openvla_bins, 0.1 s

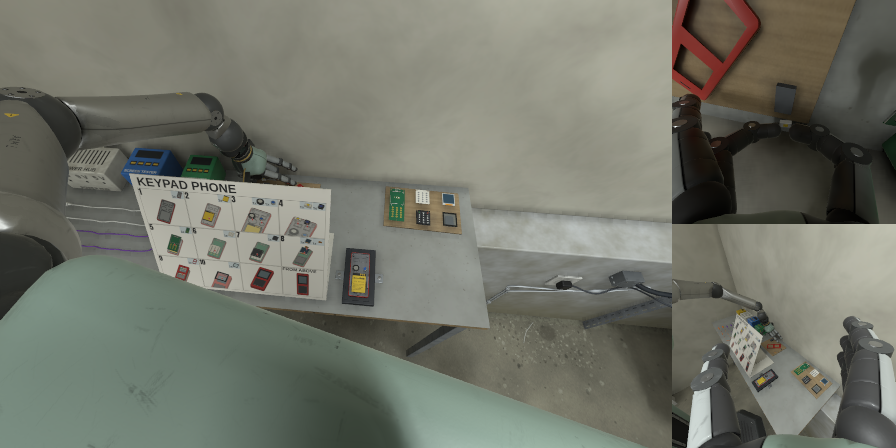R 387 -45 256, -71 -52 47, 69 -64 35, 126, tips 0 -75 145, 23 74 147, 0 74 147, -23 74 147. L -217 -140 918, 16 29 94, -99 3 16, 7, tips 0 14 129, 23 -93 137, 0 -11 130, -23 -93 136. Base. Head 19 60. Camera 753, 0 -50 -87

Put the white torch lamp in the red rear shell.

128 128 128 128 128 128 255 128 128 128 128 128 128 128 128 128 128 128 128 128 127 127 128 128 128 9 128 128 128 128 128 128 128 128 128 128 128 128 128 128 128 128 128
